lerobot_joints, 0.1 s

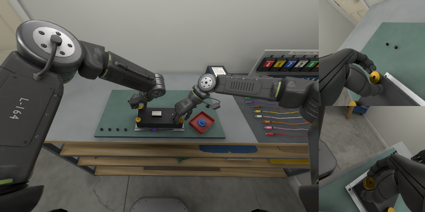R joints 94 43 -110 98 127 -55 -72, 455 -104 88, 0 -1 -100, -34 94 0, 32, tips 13 17 104, 20 62 105, 5 62 105, -8 34 55, -18 33 50. L joints 111 5 -135 89 93 -80 147, 533 98 88, 1 0 -100, -33 -94 0, 33, tips 13 -17 105, 19 -62 105, 6 -62 106, -8 -34 55, -19 -34 49. Torso joints 739. Base. Head 0 49. Camera 133 -2 556, 66 0 -75, 0 -100 0
{"right_j1.pos": 94.0, "right_j2.pos": 42.7, "right_j3.pos": -110.4, "right_j4.pos": 98.2, "right_j5.pos": 127.2, "right_j6.pos": -55.3, "right_j7.pos": -72.0, "right_grip.pos": 40, "right_thumb_x.pos": 12.8, "right_thumb_y.pos": 17.3, "right_thumb_z.pos": 104.1, "right_index_x.pos": 20.4, "right_index_y.pos": 61.7, "right_index_z.pos": 105.3, "right_middle_x.pos": 5.3, "right_middle_y.pos": 61.7, "right_middle_z.pos": 105.3, "right_ring_x.pos": -8.4, "right_ring_y.pos": 34.0, "right_ring_z.pos": 55.4, "right_little_x.pos": -18.3, "right_little_y.pos": 33.3, "right_little_z.pos": 49.7, "left_j1.pos": 111.0, "left_j2.pos": 4.8, "left_j3.pos": -134.9, "left_j4.pos": 89.2, "left_j5.pos": 92.9, "left_j6.pos": -79.9, "left_j7.pos": 147.5, "left_grip.pos": 40, "left_thumb_x.pos": 12.8, "left_thumb_y.pos": -16.8, "left_thumb_z.pos": 104.8, "left_index_x.pos": 19.4, "left_index_y.pos": -62.0, "left_index_z.pos": 105.1, "left_middle_x.pos": 5.7, "left_middle_y.pos": -62.0, "left_middle_z.pos": 105.6, "left_ring_x.pos": -8.5, "left_ring_y.pos": -33.9, "left_ring_z.pos": 55.2, "left_little_x.pos": -18.6, "left_little_y.pos": -33.8, "left_little_z.pos": 48.9, "t1.pos": 738.8, "forward.pos": 0.0, "left.pos": 0.0, "turn_left.pos": 0.0, "pan.pos": 0.1, "tilt.pos": 48.7}

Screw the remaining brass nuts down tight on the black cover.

{"right_j1.pos": 92.6, "right_j2.pos": 40.0, "right_j3.pos": -108.4, "right_j4.pos": 94.1, "right_j5.pos": 129.3, "right_j6.pos": -62.8, "right_j7.pos": -81.8, "right_grip.pos": 28, "right_thumb_x.pos": 12.8, "right_thumb_y.pos": 21.2, "right_thumb_z.pos": 104.1, "right_index_x.pos": 19.4, "right_index_y.pos": 56.8, "right_index_z.pos": 105.3, "right_middle_x.pos": 5.3, "right_middle_y.pos": 56.8, "right_middle_z.pos": 105.3, "right_ring_x.pos": -8.4, "right_ring_y.pos": 33.6, "right_ring_z.pos": 54.7, "right_little_x.pos": -18.1, "right_little_y.pos": 33.3, "right_little_z.pos": 49.5, "left_j1.pos": 111.3, "left_j2.pos": 1.4, "left_j3.pos": -137.1, "left_j4.pos": 83.9, "left_j5.pos": 101.6, "left_j6.pos": -81.6, "left_j7.pos": 151.4, "left_grip.pos": 27, "left_thumb_x.pos": 12.8, "left_thumb_y.pos": -22.6, "left_thumb_z.pos": 104.8, "left_index_x.pos": 19.4, "left_index_y.pos": -58.0, "left_index_z.pos": 106.1, "left_middle_x.pos": 5.7, "left_middle_y.pos": -56.1, "left_middle_z.pos": 105.6, "left_ring_x.pos": -8.5, "left_ring_y.pos": -33.9, "left_ring_z.pos": 55.3, "left_little_x.pos": -18.1, "left_little_y.pos": -33.3, "left_little_z.pos": 49.4, "t1.pos": 738.3, "forward.pos": 0.0, "left.pos": -0.1, "turn_left.pos": 0.0, "pan.pos": 0.0, "tilt.pos": 48.7}
